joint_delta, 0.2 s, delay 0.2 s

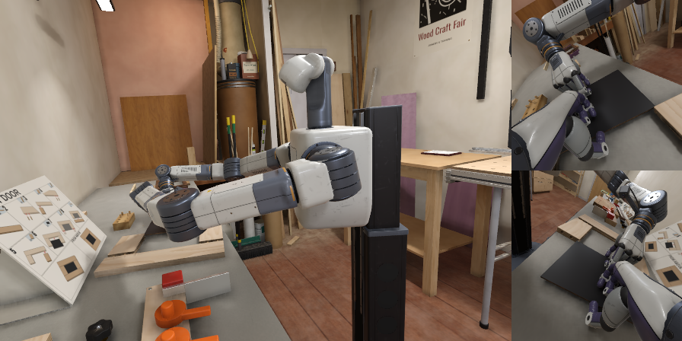R joints 72 29 -56 39 104 -105 -87, 610 -260 10, -20 6 -98, -20 98 10, 16, tips 17 24 108, 17 67 107, 6 43 74, -10 40 66, -21 39 59. L joints 79 5 -84 59 108 -53 -30, 589 -147 9, -16 -15 -98, -23 97 -11, 18, tips 17 -22 109, 17 -67 108, 6 -43 74, -10 -41 66, -21 -39 60. Torso joints 625. Base. Camera 210 778 386, 5 -98 -18, -100 -3 -8

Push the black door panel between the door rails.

R495501503517503505512485t500510496i500500500m500500500r500500500l500500501 L500502501504500501500485t500489497i500500500m500500501r500500500l500500500 B500500500
